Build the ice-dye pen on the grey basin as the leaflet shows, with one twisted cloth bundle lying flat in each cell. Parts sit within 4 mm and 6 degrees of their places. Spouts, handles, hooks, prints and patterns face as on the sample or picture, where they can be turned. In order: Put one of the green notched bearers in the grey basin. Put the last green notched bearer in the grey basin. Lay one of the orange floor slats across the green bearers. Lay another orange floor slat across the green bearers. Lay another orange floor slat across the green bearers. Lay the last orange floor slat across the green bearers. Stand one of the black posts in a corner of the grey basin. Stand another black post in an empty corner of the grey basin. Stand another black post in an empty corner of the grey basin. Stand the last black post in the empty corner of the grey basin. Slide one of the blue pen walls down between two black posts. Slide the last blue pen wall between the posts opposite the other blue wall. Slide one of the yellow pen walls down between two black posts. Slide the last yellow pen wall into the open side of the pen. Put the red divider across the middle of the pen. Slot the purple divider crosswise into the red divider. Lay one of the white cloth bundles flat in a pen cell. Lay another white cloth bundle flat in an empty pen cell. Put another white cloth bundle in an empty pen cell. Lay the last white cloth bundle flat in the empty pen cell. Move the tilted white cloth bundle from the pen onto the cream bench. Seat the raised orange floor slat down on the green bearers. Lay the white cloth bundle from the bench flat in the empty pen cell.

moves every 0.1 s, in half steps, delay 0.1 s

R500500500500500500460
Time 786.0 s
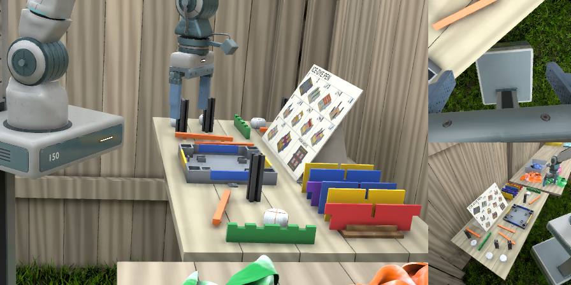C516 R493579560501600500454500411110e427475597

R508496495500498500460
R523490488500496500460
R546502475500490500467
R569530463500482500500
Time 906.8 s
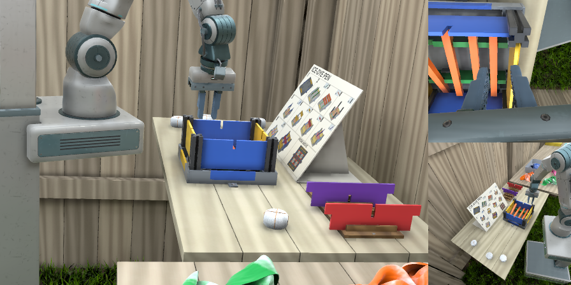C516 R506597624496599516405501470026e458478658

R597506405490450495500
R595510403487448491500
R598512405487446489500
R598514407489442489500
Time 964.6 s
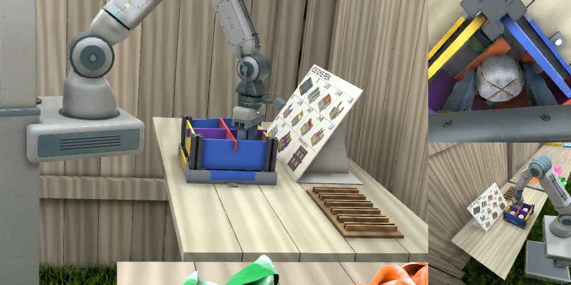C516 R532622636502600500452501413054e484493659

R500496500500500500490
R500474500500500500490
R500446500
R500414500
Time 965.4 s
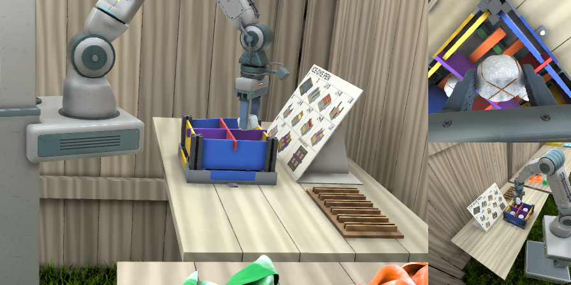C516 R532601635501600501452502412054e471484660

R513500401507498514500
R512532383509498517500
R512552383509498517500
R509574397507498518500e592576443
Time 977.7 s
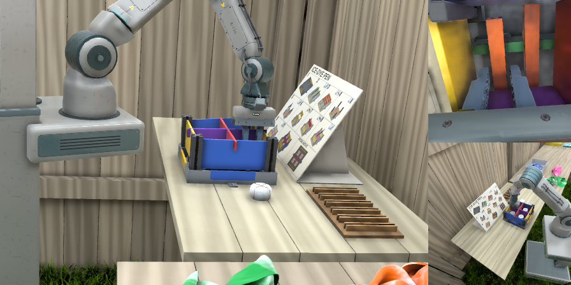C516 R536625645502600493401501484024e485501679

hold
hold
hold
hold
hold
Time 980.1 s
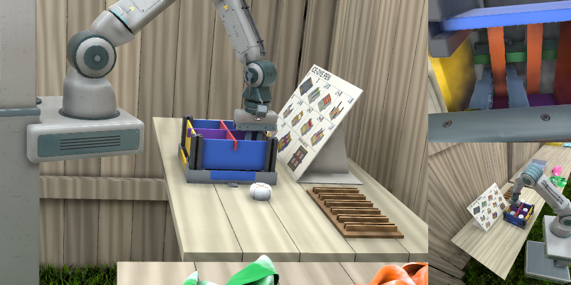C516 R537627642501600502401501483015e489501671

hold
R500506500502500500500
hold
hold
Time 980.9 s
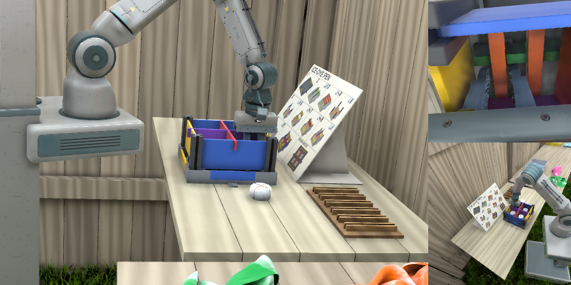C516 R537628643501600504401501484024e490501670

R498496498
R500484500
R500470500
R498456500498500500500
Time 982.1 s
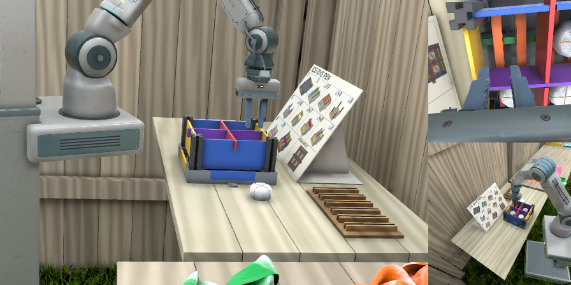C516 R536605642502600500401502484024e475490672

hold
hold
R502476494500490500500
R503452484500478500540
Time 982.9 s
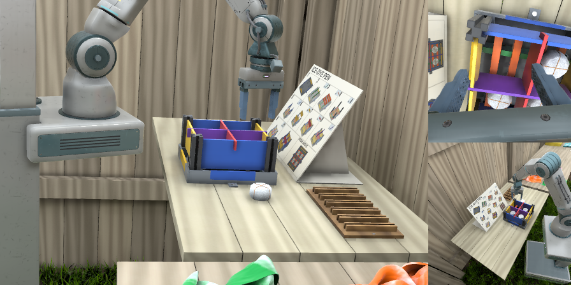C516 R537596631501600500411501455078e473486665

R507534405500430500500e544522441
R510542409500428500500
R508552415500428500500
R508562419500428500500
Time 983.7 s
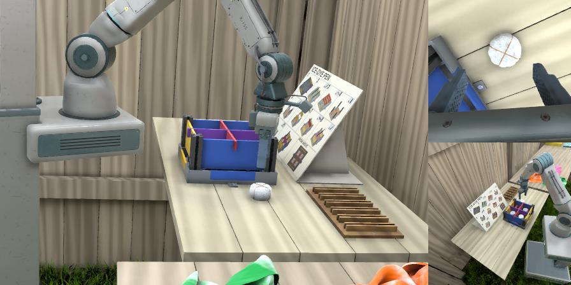C516 R540618598500600500487500401078e489498639

R501540492500480498500
hold
hold
hold
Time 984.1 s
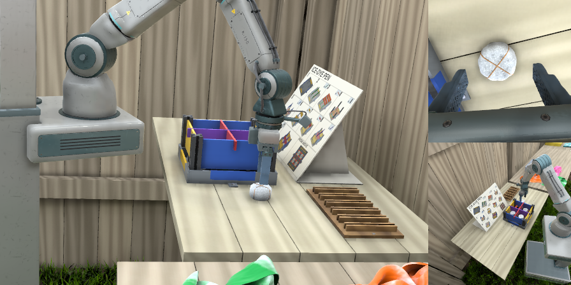C516 R540625597500600500499500400078e493502634

hold
R500522504500498500500
R500542506
R500556504
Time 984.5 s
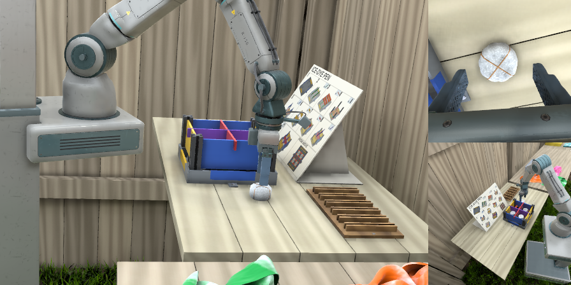C516 R540627597500600500500500400078e493503633

R502548500
R500530500
R500512502
hold
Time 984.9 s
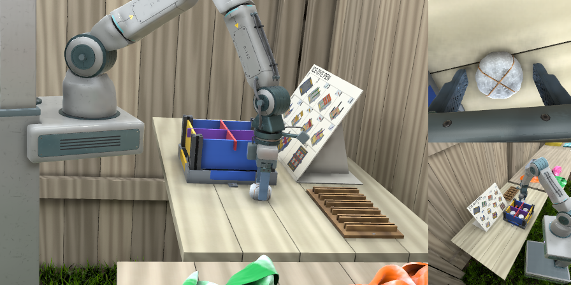C516 R541635597500600500500500400078e497508631

hold
hold
R500500500500500500460
R500500500500500500460
R500500500500500500460
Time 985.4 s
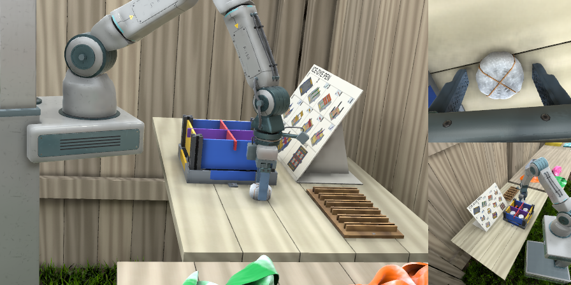C516 R541636597500600500500500400061e497508631

R500500500500500500460
R500500500500500500490
R500500500500500500490
R500484500500500500490
R500458500
R500424504500490500500
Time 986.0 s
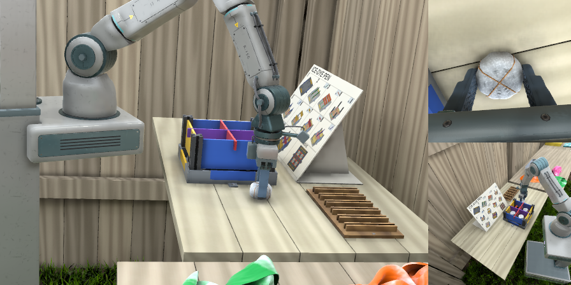C516 R541634597500600500500500400052e497508631

R499392510500476500500
R494378528500458500500
R488378553500446500500e427426541
R482398583498440500500e425434547
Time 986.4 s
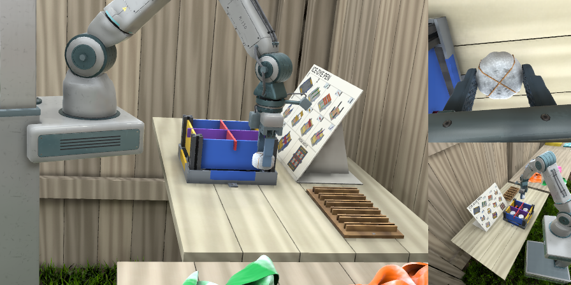C516 R540613601501600500520500402052e487496635

R478422608498438500500e427442547
R473456622500438500500e437456543
R473484626502440500500
R476510612500450500500
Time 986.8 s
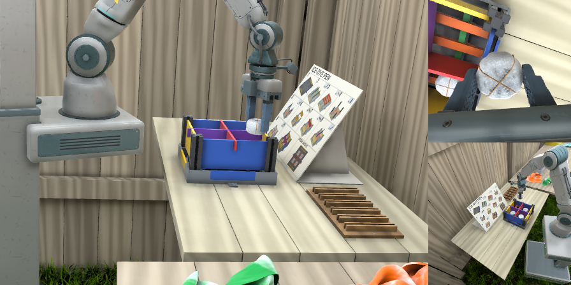C516 R535599623501600500559499419052e473484645

R484532579500464500500
R491536545500480500500
R497522516502492500500
hold
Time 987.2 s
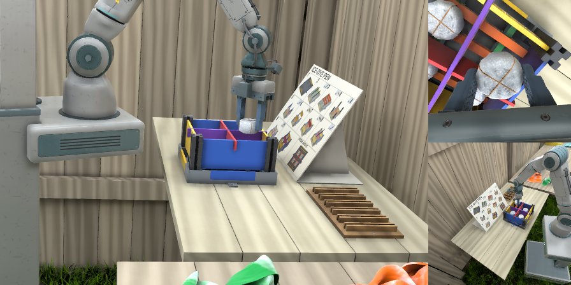C516 R533605637501600499575499434052e471483649

hold
R500500500500500500500
hold
R500510500
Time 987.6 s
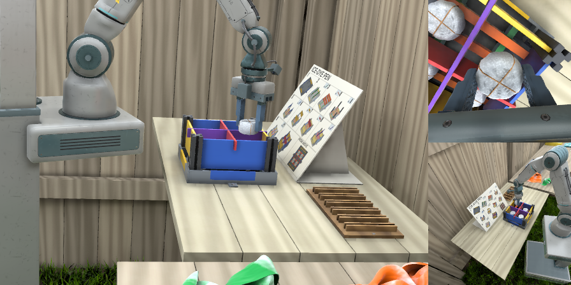C516 R532605637502600500575499434052e471483649

R500520498500498502500
R500536498
R500546498
R498552500
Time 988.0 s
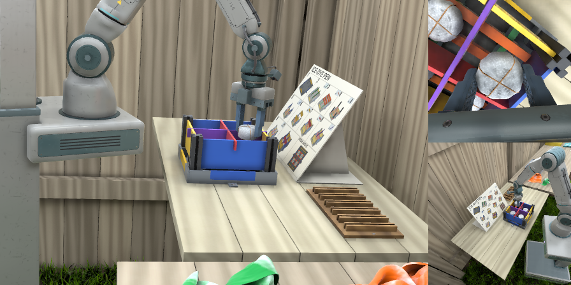C516 R532610637501600500576500435052e474485649

R500550500
R500542500
R500536500
R500526500
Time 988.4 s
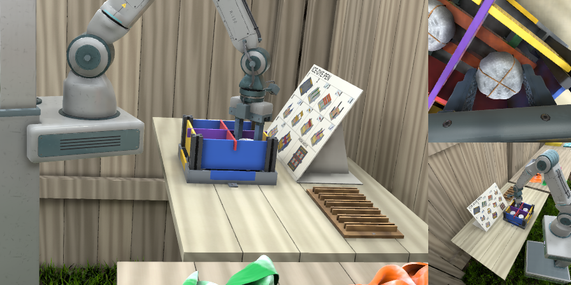C516 R532619637501600500576500435052e480490648

R500520500
R500510500
hold
hold
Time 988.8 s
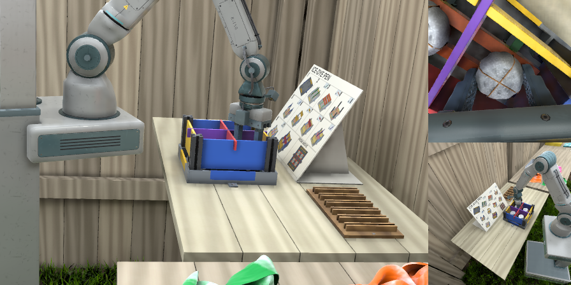C516 R532623637501600500576500435052e483492648

R500500500502500500510
R500500500502500500507
hold
hold
hold
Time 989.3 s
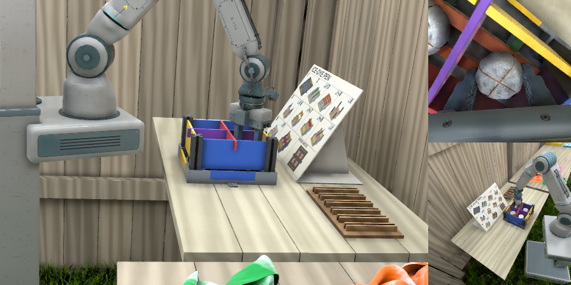C516 R532623637501600501576500435052e483492647

hold
R500496500
R500476500
R500448500
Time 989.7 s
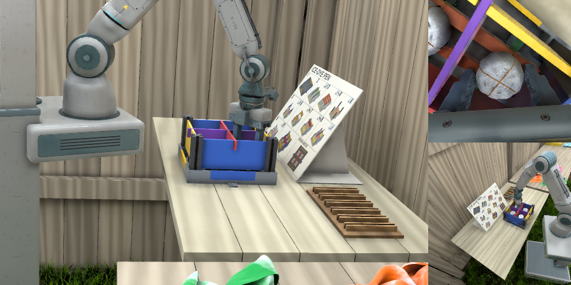C516 R532622637501600501576500435059e483492647

R500416502
R499398508498502500500
R494408534498506500500
R489432569500508500506
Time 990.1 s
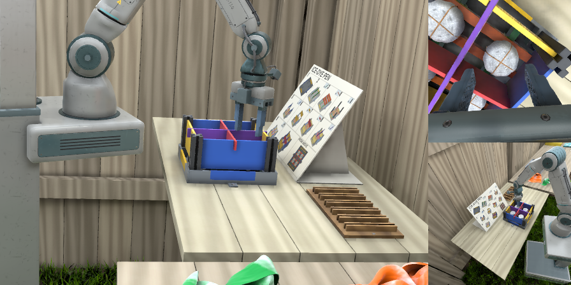C516 R532605638501600500575499434059e473485649

R483472597500510500500
R481504606500510500500
R486532583500508500500
R492544551500506500500
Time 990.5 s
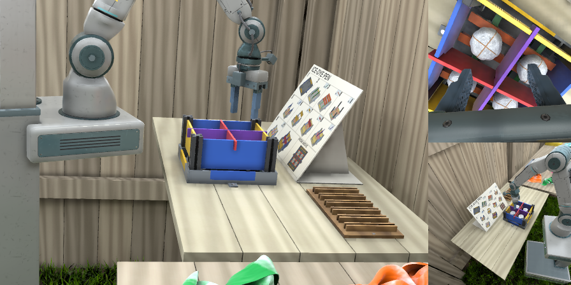C516 R529601657501600500571499429065e465481655

R497534518
R498514506
hold
hold
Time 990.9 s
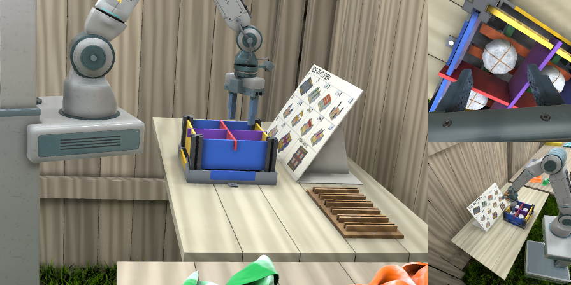C516 R528606661501600500569499428065e468483659

hold
R502510502500488500500
R502518504500478500500
R502526504500478500500
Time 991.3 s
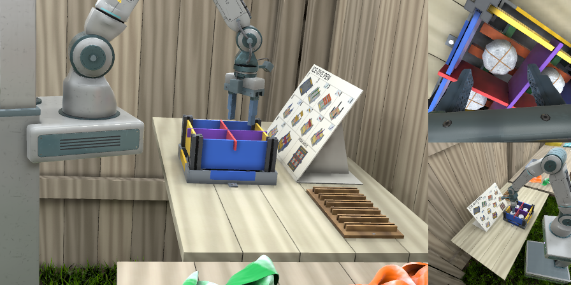C516 R528607661501600500573499432065e469483659

R502530502500486500500
R500536502
R500542500500498500500
R500540500
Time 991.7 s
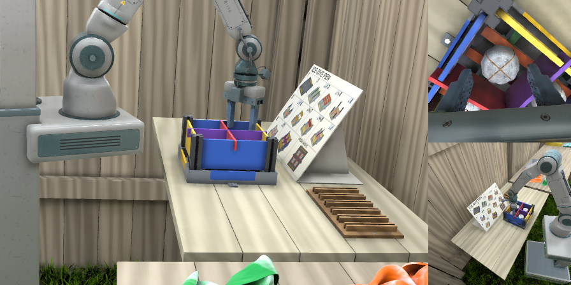C516 R529614662501600500579499438065e473485659

R500536500
R500532500
R500530500
R500518500
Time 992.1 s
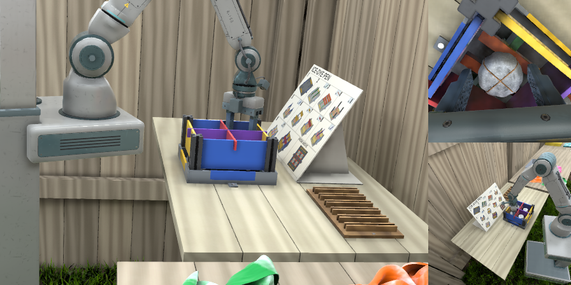C516 R529621661501600500579499438065e479489659

hold
hold
R500498500500500500460
R500500500500500500460
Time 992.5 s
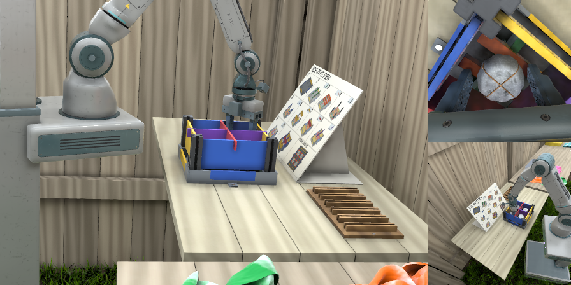C516 R529623661501600500579499438061e480490659

R500500500500500500460
R500500500500500500490
R500500500500500500490
R500500500500500500490
hold
R500496500500498500500
R500494500500496500500
R502494502500490500500
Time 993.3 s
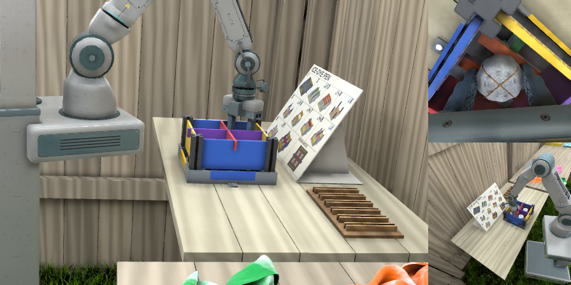C516 R529622662501600500579499439052e480490659

R502498504500486500500
R502500504500484500500
R500504504500484500500
R500504502
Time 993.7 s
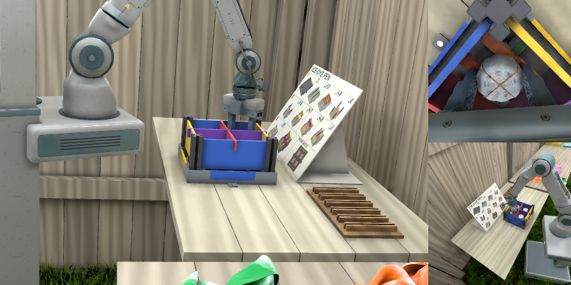C516 R529622662501600500584499446052e480490659

R500506502
hold
hold
hold
R498502500500500500510
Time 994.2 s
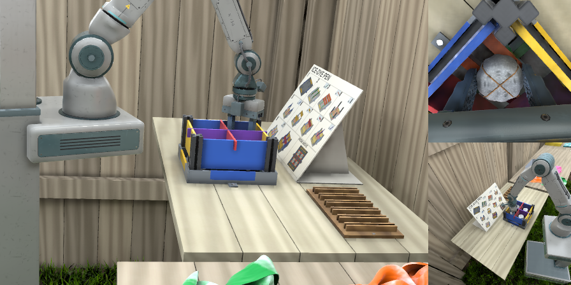C516 R529623662501600500586499449052e480490659

R498502500500500500507
R500500500
hold
R502484500
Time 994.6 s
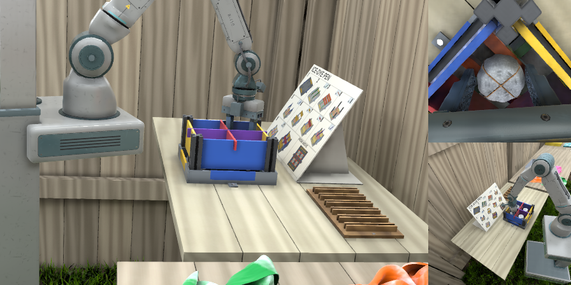C516 R529623662501600500586499449059e481491659

R500460500
R500426500
R498398498
R491384485
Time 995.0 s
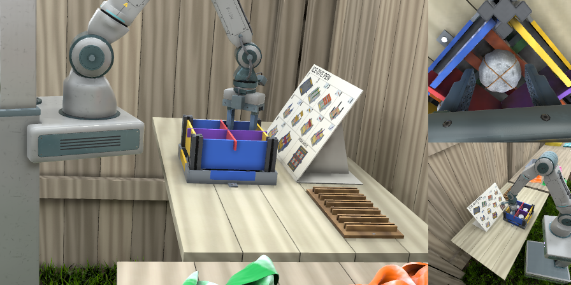C516 R529616662501600500586499449059e475487658

R473386460
R455406433
R442430414
R442454414500500502540
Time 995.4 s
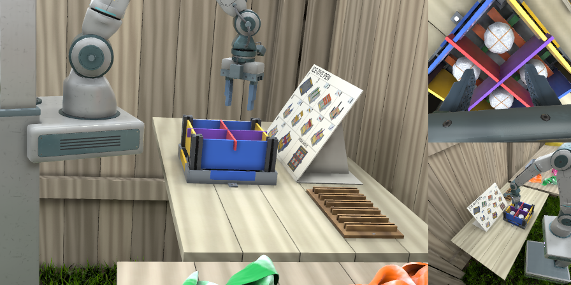C516 R524594656502600500586499449059e457477653

R449472425500500502540
R466486450500500502540
R484496477
R498500494498500500500
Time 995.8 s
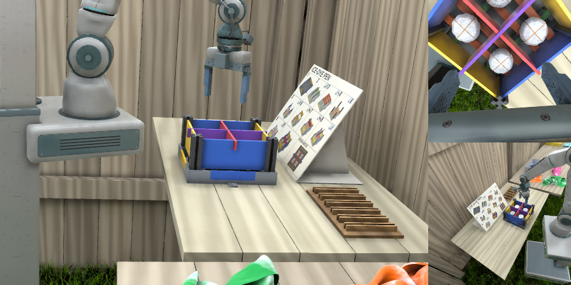C516 R514587641501600501586499449110e446473648

hold
hold
hold
hold
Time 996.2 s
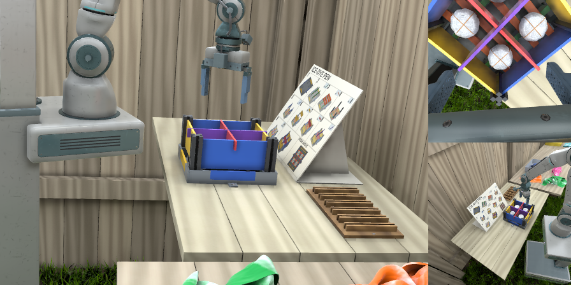C516 R514587640501600500586499449110e445473648

hold
hold
hold
hold
